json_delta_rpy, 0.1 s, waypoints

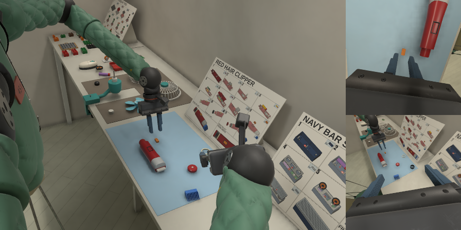R 578 -246 301, 38 76 -52, 92 -35 15, 110. L 594 240 54, 0 -26 -97, -100 1 0, 28. Camera 189 -717 785, 38 75 -54, 90 -43 3

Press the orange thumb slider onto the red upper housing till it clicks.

{"right": {"position": {"x": -0.3, "y": -0.7, "z": -0.2}}, "left": {"position": {"x": -0.5, "y": -1.1, "z": -6.1}, "rotation": {"roll": 0.2, "pitch": -0.1, "yaw": 0.1}}}
